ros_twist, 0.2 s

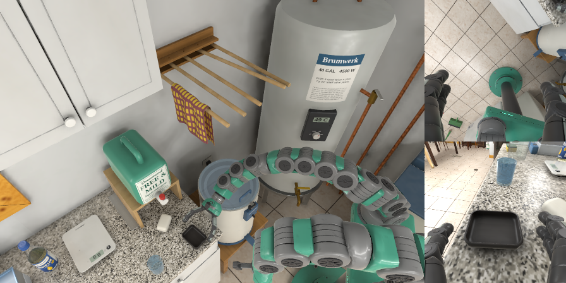R 803 178 911, 28 84 -47, 96 -27 9, 122, tips 0 -70 146, 12 69 147, -12 69 147. L 500 350 1156, 0 0 -100, 29 -96 0, 126, tips 0 75 145, 12 -74 147, -12 -74 147. Camera 519 619 2062, 27 -61 -74, -92 -38 -3

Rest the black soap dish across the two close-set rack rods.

right_twist: {linear: {x: 0.017, y: 0.062, z: -0.085}, angular: {x: 0.00, y: 0.00, z: 0.00}}
right_gripper: {position: 0.115}
right_thumb: {thumb_x: 0.000, thumb_y: 0.009, thumb_z: 0.001}
right_index: {index_x: 0.000, index_y: -0.010, index_z: 0.001}
right_middle: {middle_x: 0.000, middle_y: -0.010, middle_z: 0.001}
left_twist: {linear: {x: 0.000, y: 0.000, z: 0.000}, angular: {x: 0.00, y: 0.00, z: 0.00}}
left_gripper: {position: 0.126}
left_thumb: {thumb_x: 0.000, thumb_y: 0.000, thumb_z: 0.000}
left_index: {index_x: 0.000, index_y: 0.000, index_z: 0.000}
left_middle: {middle_x: 0.000, middle_y: 0.000, middle_z: 0.000}
